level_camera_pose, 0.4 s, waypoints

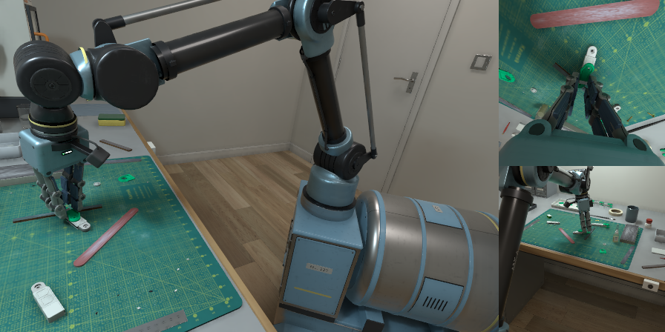R -323 327 461, -15 98 15, -48 6 -87, 18. Camera 371, 5 41 91, 99 -12 0
R419582365485598515452506413018

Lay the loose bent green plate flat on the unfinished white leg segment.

R419582365485598515452506413032
